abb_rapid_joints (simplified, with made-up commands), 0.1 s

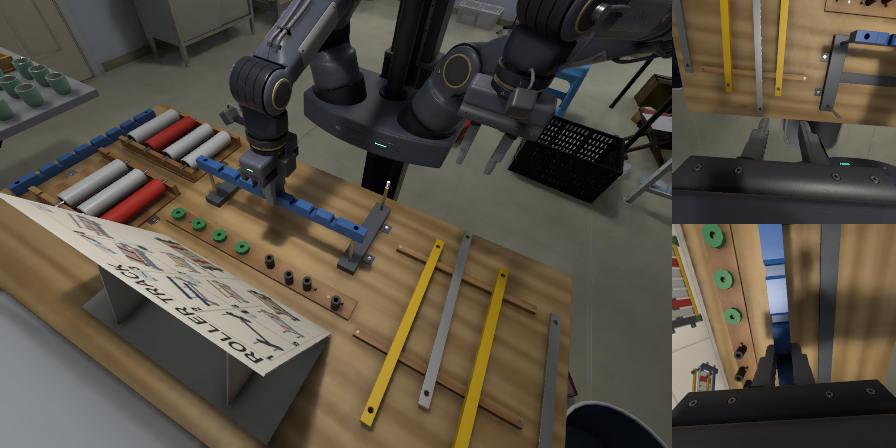R joints -51 67 -57 74 35 67 87, 544 -18 918, 0 1 -100, -100 -3 0, 18. L joints 65 37 95 99 -54 97 35, 406 297 1060, 0 -1 -100, 2 -100 1, 36. Torso joints 506. Camera 878 279 1372, -57 -27 -77, -50 86 7
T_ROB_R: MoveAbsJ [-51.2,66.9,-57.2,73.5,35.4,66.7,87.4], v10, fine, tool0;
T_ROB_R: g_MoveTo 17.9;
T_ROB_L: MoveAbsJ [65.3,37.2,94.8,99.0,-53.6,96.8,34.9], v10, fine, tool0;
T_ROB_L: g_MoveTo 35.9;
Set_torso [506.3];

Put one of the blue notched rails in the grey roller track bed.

T_ROB_R: MoveAbsJ [-50.9,67.3,-56.8,73.9,35.6,65.8,87.1], v50, fine, tool0;
T_ROB_R: g_MoveTo 0.5;
